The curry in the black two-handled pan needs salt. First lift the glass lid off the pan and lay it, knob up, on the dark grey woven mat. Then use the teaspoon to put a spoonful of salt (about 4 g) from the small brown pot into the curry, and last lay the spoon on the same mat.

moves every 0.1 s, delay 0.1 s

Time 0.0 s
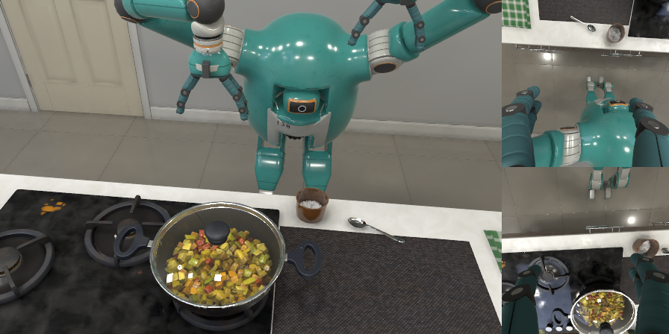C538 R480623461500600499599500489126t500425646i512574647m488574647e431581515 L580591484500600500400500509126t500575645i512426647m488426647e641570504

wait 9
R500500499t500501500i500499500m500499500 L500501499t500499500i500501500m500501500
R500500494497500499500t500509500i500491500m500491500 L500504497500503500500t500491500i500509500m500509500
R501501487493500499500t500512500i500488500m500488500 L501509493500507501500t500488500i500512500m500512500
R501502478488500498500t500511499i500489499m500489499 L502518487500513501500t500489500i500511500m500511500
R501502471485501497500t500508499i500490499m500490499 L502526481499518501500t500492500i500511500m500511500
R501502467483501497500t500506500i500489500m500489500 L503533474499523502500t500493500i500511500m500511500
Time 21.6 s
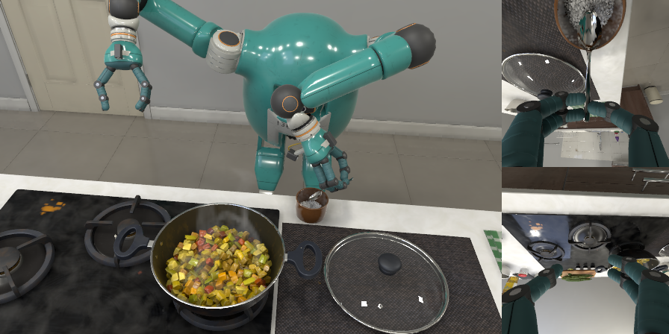C538 R425628475499577436600500498066t500458646i512541647m488541646e414598584 L557656435563573473542497591002t500512630i512493631m488492631e587590474

L495514504499499490500e470508505
L499517503503495495500e478509503
L501515503507491499500
L503512503511488502500
L504510502513486504500e500515493
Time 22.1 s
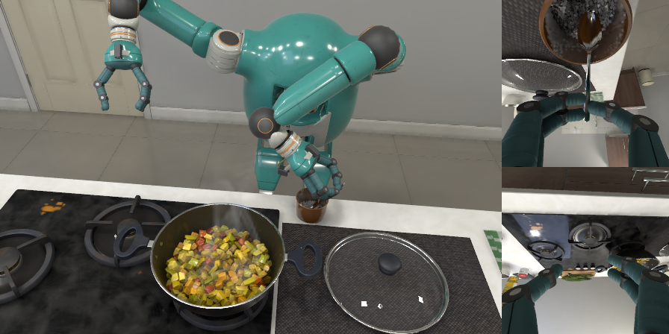C538 R424628475499577436600500498066t500458646i512541647m488541646e414598584 L555662437576562478536490593002t500512630i512493631m488492631e572594476

L504508502514485504500e497513496
L502507501513484505500e497517494
L501508500512484505500e501521493
L501506501509483506500
L501505502506481505500
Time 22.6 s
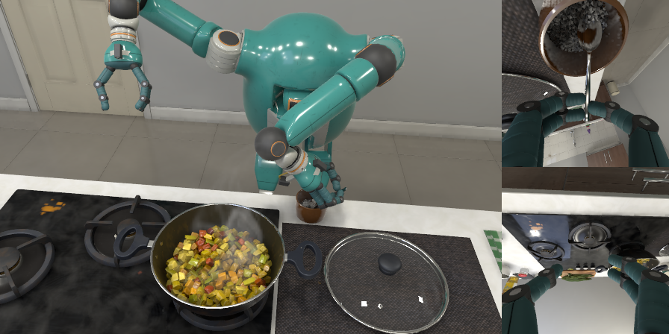C538 R424628475499577436600500498066t500458646i512541647m488541646e414598584 L556667439571569514511470595002t500512630i512493631m488492631e571603473

L501503503504480504500
L501503505502479504500
L502502506501479503500e509503496
L502501507500479502500
L501501507500479501500
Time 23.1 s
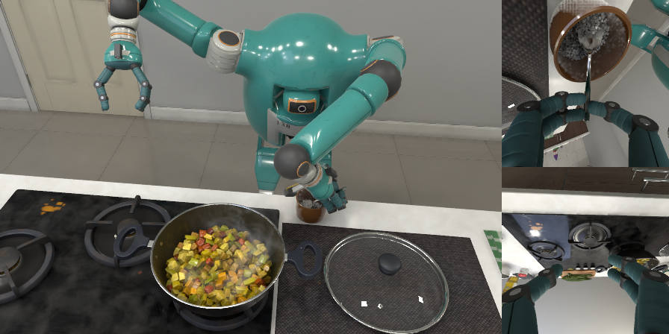C538 R424628475499577436600500498066t500458646i512541647m488541646e414598584 L556669442554573543479463590002t500512630i512493631m488492631e575609469

L501501508500479501500
L501501508499479501500
L500500509499479501500
L499500510499479500500
L498500510497480500500e521487499
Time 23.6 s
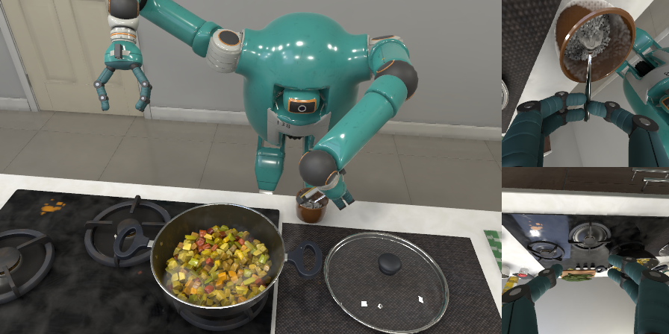C538 R425628475499577436600500498066t500458646i512541647m488541646e414598584 L556670447532574559447463576002t500512630i512493631m488492631e584608467

L497500509492486498500
L497499508487494495500
L497499506484502492500
L497500504483506491500
L498501504483508493500
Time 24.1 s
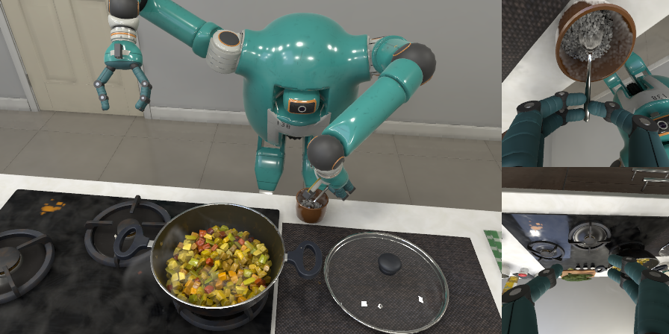C538 R425627475499577436600500498066t500458646i512541647m488541646e414598584 L554670451527582550432479570002t500512630i512493631m488492631e590598470

L500501504483508495500
L503500505484505501500
L505500506486503508500
L508502505489502512500
L508503505490501514500
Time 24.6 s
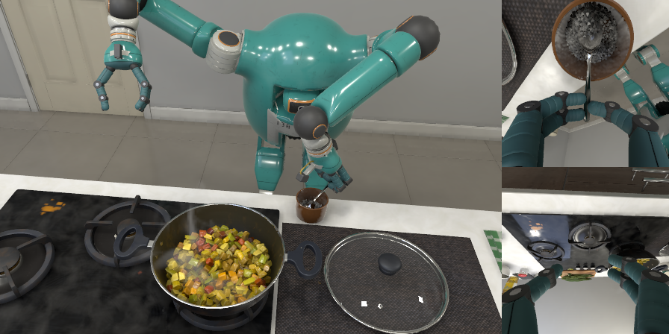C538 R424628475499577436600500498066t500458646i512541647m488541646e414598584 L555671453533592520439504579002t500512630i512493631m488492631e593585476

L507504504491501516500e544493506
L506504504491502517500e548501504
L506504503492502517500e546503506
L506504502492503516500e543502509
L506506501492503516500e539505509
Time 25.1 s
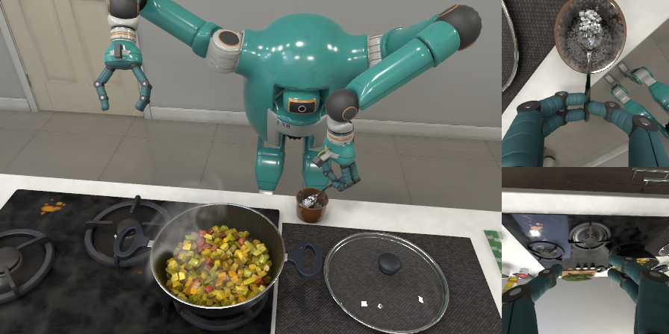C538 R425628475499577436600500498066t500458646i512541647m488541646e414598584 L558673454506600502441502581002t500512630i512493631m488492631e616582479

L505506500493504517500e538507510
L505506500493504516500
R500500500 L504506499494504515500
L502504499495503512500
L501503499496502508500
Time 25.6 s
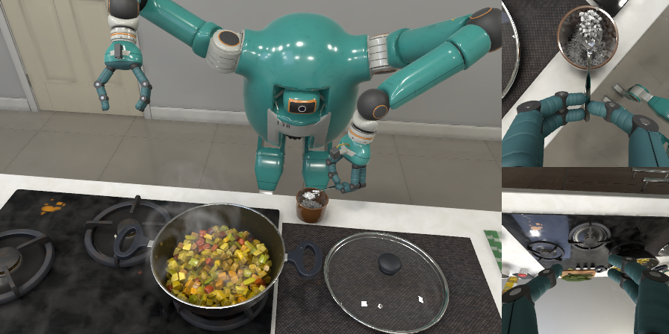C538 R425628475499577436600500499066t500458646i512541647m488541646e414598584 L560676454477597489447497585002t500512630i512493631m488492631e635586485

L500501500498501504500
hold
hold
hold
hold
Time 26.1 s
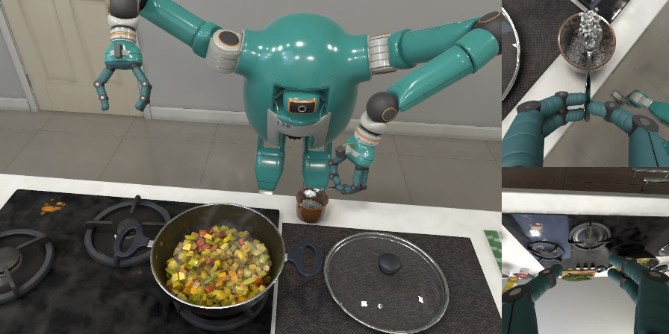C538 R424628475499577436600500498066t500458646i512541647m488541646e414598584 L560677454470594486449496586002t500512630i512493631m488492631e639588486

L499500500
L496497498
L493493496
L488487492
L483482488499499501500
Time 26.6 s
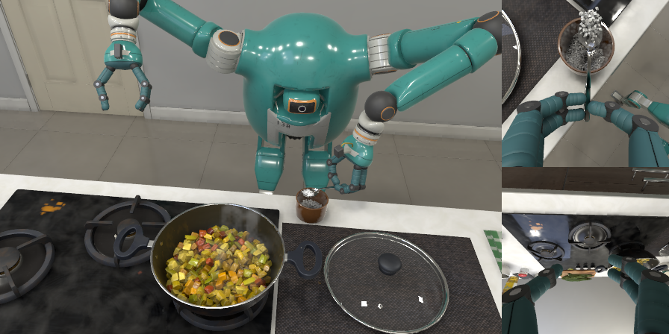C538 R424628475499577436600500498066t500458646i512541647m488541646e414598584 L558676453470594486449496586002t500512630i512493631m488492631e638588486

L477476485
L474473484
L472471483500500501500e477491495
L472471482
L471471481499499502500
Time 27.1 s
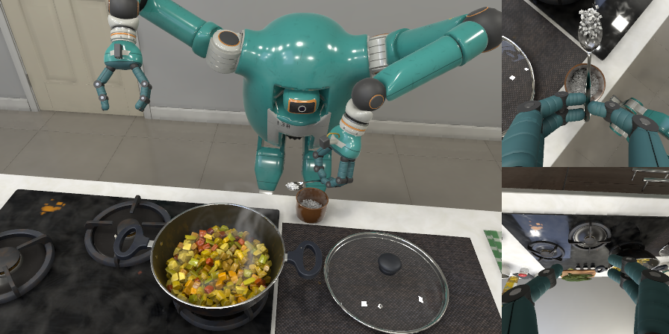C538 R424628475499577436600500498066t500458646i512541647m488541646e414598584 L547663445469594486449496586002t500512630i512493631m488492631e629584483

L472473480
L472480475
L472486470
L472493467i500503498m500503498
L473497465e464511488
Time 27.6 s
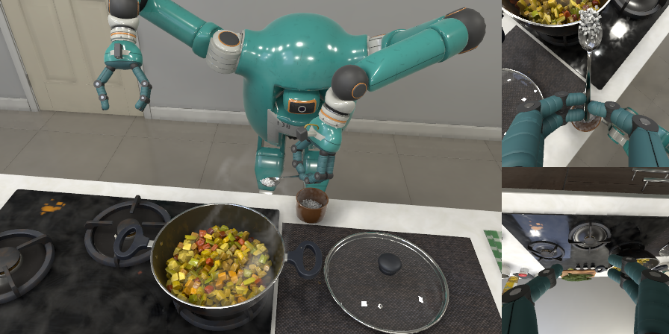C538 R424628475499577436600500498066t500458646i512541647m488541646e414598584 L532650433467593485448496585002t500512630i512493631m488492631e614584478

L474499464
L475498463497500500500
L478500465493500496500
L481498469488501493500
L487497476484503489500
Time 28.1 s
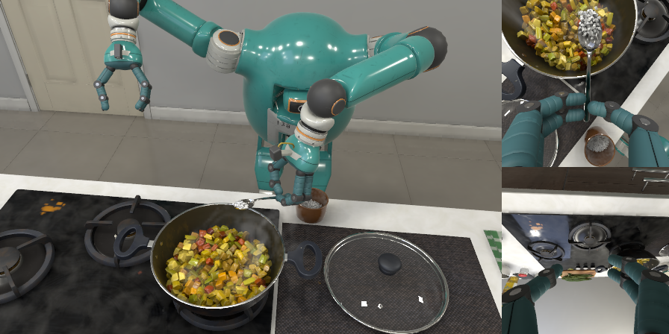C538 R424628475499577436600500498066t500458646i512541647m488541646e414598584 L519649414470594482448500586002t500512630i512493631m488492630e593592472

L493496482480503486500
L496496486479503485500
L496497487479503485500
L496496488480503484500
L497495490481503483500e472491516
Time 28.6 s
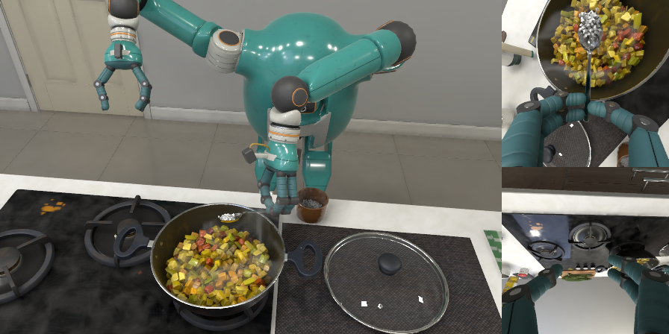C538 R424628475499577436600500498066t500458646i512541647m488541646e414598584 L515647403491588452458540581002t500512630i512493631m488492630e578589476

L496494492481503482500e470494516
L496494493482503481500e473502512
L496493494483502481500e476509507
L496494495483502481500e478512505
L494491498483501480500e477514506
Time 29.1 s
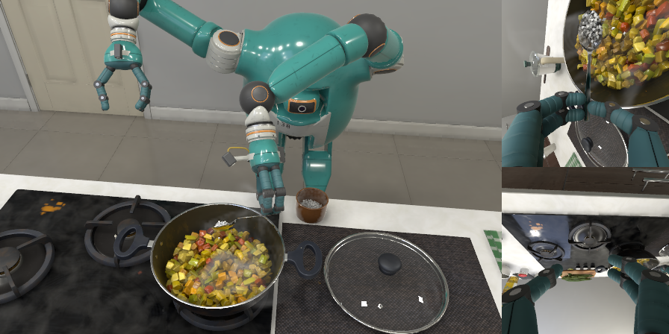C538 R424628475499577436600500498066t500458646i512541647m488541646e414598584 L513644398515566427482575564002t500512630i512493631m488492631e564589482

L494492500484499480500e475518507
L493493502484498480500e471520510
L493493502484498480500e472524508
L492493503485498480500e476527507
L492496504486498482500e478529506
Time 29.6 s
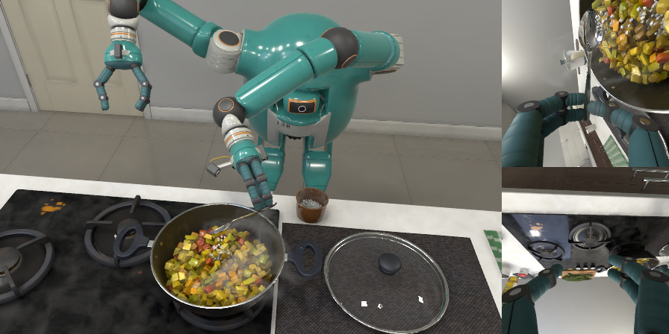C538 R424627475499577436600500498066t500458646i512541647m488541646e414598584 L510638398535533412513591539002t500512630i512493631m488492631e551598486

L492497504488498485500e483527505
Re500500499 L494499503491498487500e489525502
L496497502493499491500e494517501
L497500502495500495500e495512500
L498499501497500497500
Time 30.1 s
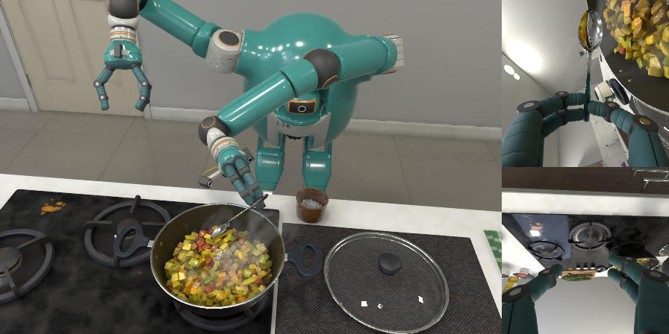C538 R424628475499577436600500498066t500458646i512541647m488541646e414598584 L507636399544505410537590523002t500512630i512493631m488492631e543612488

hold
hold
hold
hold
hold
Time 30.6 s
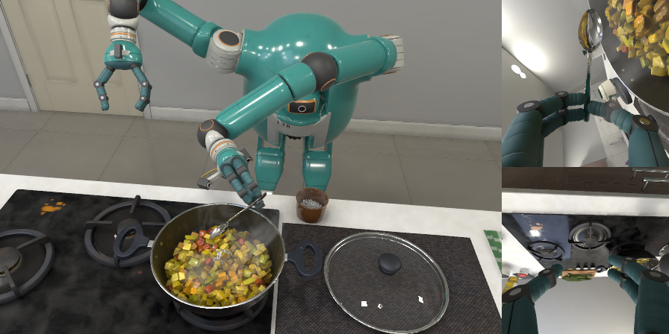C538 R424628475499577436600500498066t500458646i512541647m488541646e414598584 L507635400544502410539590521002t500512630i512493631m488492631e543613488

L508501500502498503500
L518503501504496507500
L532505502505493512500
L544507503507490517500
L552507503509488520500
